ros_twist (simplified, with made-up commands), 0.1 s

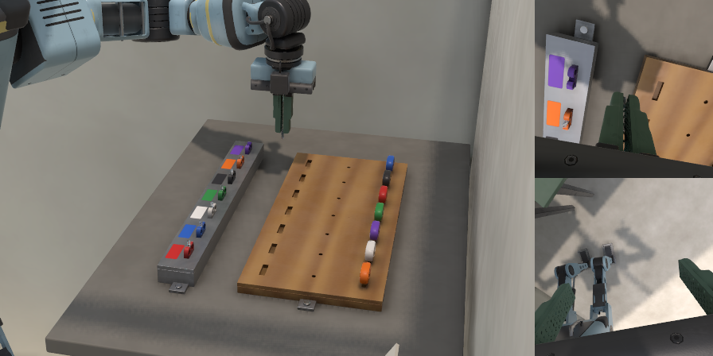R 331 -320 332, 0 0 -100, 0 -100 0, 110. L 265 621 88, 0 1 -100, 83 56 1, 4. Base. Camera 1327 -462 720, -64 63 -44, 70 72 1

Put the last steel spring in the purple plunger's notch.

right_twist: {linear: {x: 0.000, y: 0.000, z: 0.000}, angular: {x: 0.00, y: 0.00, z: 0.00}}
right_gripper: {position: 0.110}
left_twist: {linear: {x: -0.142, y: -0.096, z: -0.006}, angular: {x: 0.00, y: 0.00, z: 0.00}}
left_gripper: {position: 0.000}
cmd_vel: {linear: {x: 0.000, y: 0.000}, angular: {z: 0.00}}
